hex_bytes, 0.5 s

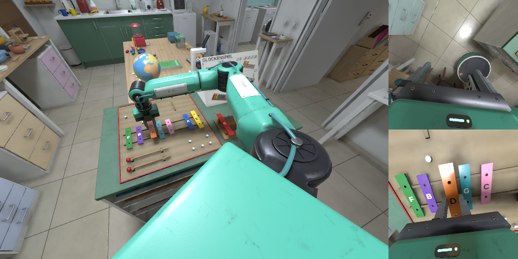R -226 517 486, 0 100 1, 93 0 37, 27. L -588 261 -133, 0 100 0, 69 0 72, 110. Base. Head -46 48. Camera 579, 0 75 67, 100 0 0

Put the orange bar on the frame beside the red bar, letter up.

67ED906FC7FE7FD839FFF7FE8087FC800800800000800800800800800
